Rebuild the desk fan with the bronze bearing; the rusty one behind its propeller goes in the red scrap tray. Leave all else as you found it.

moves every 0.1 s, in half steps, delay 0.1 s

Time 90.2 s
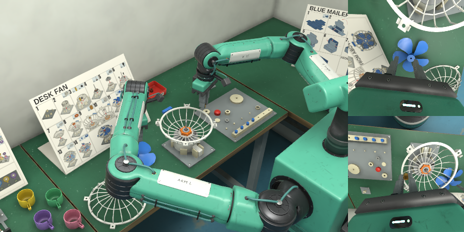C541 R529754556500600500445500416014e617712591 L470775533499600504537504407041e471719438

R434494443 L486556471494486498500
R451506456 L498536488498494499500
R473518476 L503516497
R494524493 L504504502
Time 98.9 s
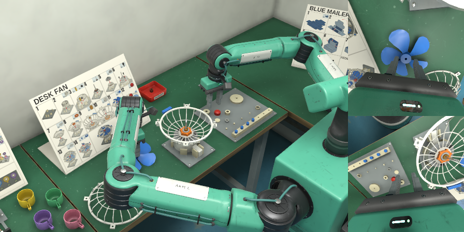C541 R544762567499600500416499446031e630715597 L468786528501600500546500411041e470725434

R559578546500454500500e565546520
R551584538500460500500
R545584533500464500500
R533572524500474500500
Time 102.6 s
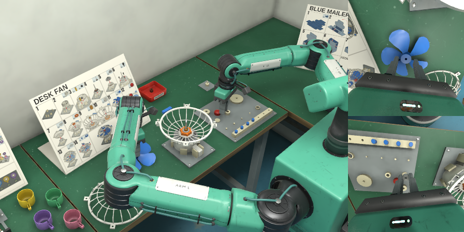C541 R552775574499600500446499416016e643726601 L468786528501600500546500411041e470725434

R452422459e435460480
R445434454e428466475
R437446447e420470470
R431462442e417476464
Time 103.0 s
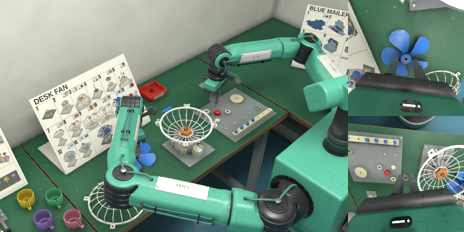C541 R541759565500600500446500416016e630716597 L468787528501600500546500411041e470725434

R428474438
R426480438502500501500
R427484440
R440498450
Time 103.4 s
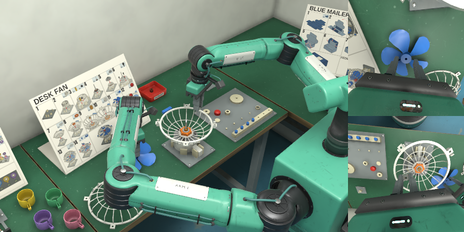C541 R524754551500600500446500416016e611711588 L468787528501600500546500411041e470725434

R457512463
R478522480
R494524493
R503514499
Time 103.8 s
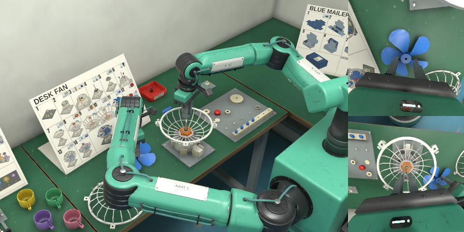C541 R515757545500600501446501416016e600712582 L468787528501600501546500411041e470725434

hold
hold
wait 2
R504498502
R506498502
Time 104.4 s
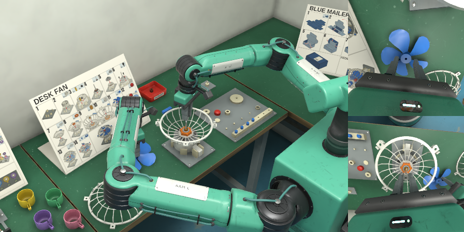C541 R515758545500600500446500416016e600713582 L468787528501600501546500411041e470725434

hold
hold
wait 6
R503500499
R501500498
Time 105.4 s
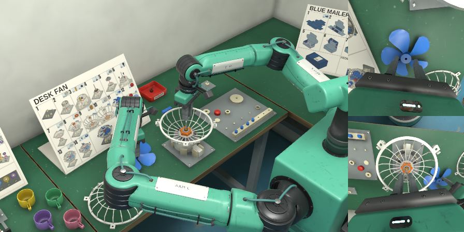C541 R516758545500600500446500416016e601713582 L468787528501600500546500411041e470725434

R499502497500506500500
R501506498500522500500
R503506499500534500500
R504504500499538502500
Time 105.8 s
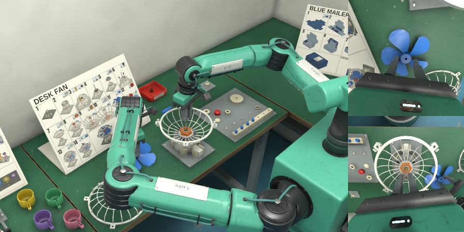C541 R515760544500600500437500423016e600713582 L468787528501600500546500411041e470725434

R504502500499538502500
R504502502500538500500
R502504501500534500500
R503506499500526500500
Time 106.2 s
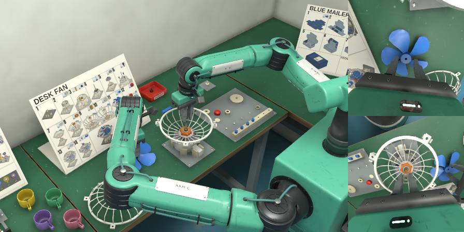C541 R515761545500600500417500444016e600713582 L468787528501600500546500411041e470725434

R503508499500524500500
R503510499500530500500
R504508500500536500500e500500500
R506504500499538502500e502494501
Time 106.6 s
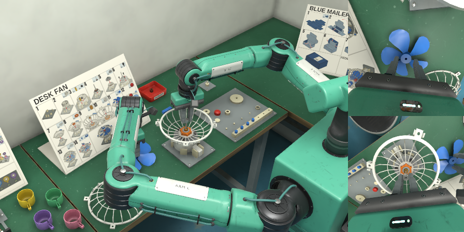C541 R515763544500600500407500464016e600714582 L468787528501600500546500411041e470725434

R504500500499538502500
R500500500500538500500
R497500501500538500500
R501502503500538500500
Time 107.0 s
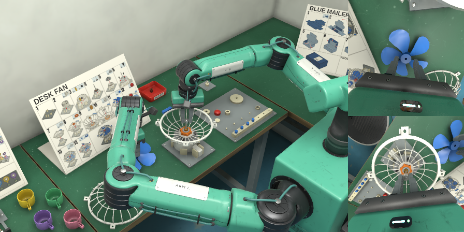C541 R515763545500600500400500493016e601712582 L468786528501600500546500411041e470725434

R506502502500538500500
R505502498500536500500
R502504494500536500500
R503504499500538500500
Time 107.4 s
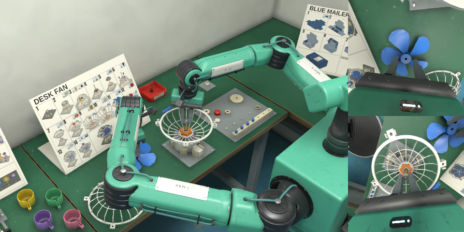C541 R515763544500600500402500521016e601711582 L468787528501600500546500411041e470725434

R504506502500534500500
R504512502500526500500
R502510501499518502500
R503506499
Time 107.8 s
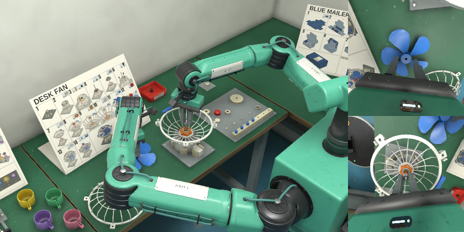C541 R515765545500600500410500543016e601711582 L468787528501600500546500411041e470725434

R504506500
R504508500
R502510501
R502508501
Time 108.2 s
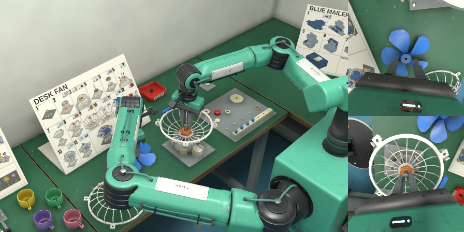C541 R515767545499600500411499545016e601712582 L468787528501600500546500411041e470725434

R503508499
R503508499
R503510499
R503510499
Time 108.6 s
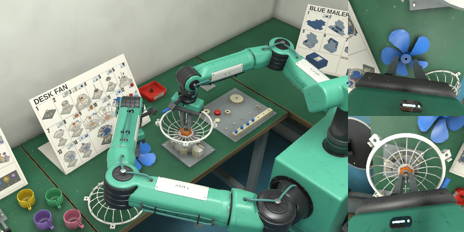C541 R515770545499600500411499545016e601713582 L468787528501600500546500411041e470725434

R503506499
hold
hold
R504500502500500500514 L504504500
L506510500
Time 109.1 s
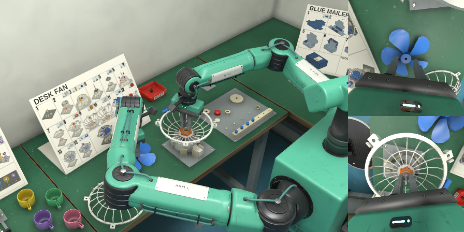C541 R515771544499600500411499545016e601714582 L468786528501600501546500411041e470725434

R503500499 L506512502
R503498499 L504510502
hold
R502494501 L503500499500500500460
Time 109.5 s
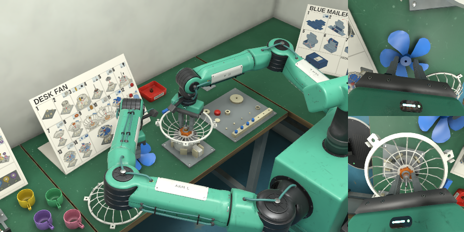C541 R515771544499600500411499545030e601714582 L468789528501600500546500411041e470727435

R503480499 L503498499500500500460
R503464499 L503498499500500500462
R503448499
R506438502500498500500
